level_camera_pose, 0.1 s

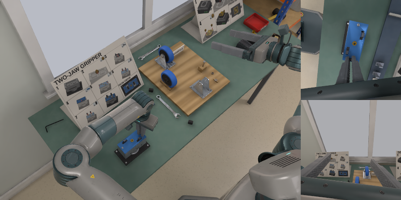R 300 697 704, -75 30 59, 66 24 71, 128. L 5 1098 512, 1 100 0, -88 0 48, 7. Base. Camera 1212, 4 85 53, 100 -4 0
R575674426425530559566524571128 L501775378501600500412500548007 B500500500

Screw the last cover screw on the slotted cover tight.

R575674426425530559566524572128 L501774378501600500402501520022
